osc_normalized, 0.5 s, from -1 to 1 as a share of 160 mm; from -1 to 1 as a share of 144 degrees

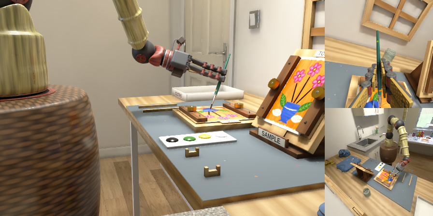R 719 130 153, 78 -54 -31, -41 -82 40, 8. Base. Camera -35 -666 270, 53 82 -21, 84 -54 -1

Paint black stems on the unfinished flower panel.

[0.091, -0.324, 0.006, -0.001, -0.001, 0.000, 0.99, 0.000, 0.000, 0.000]
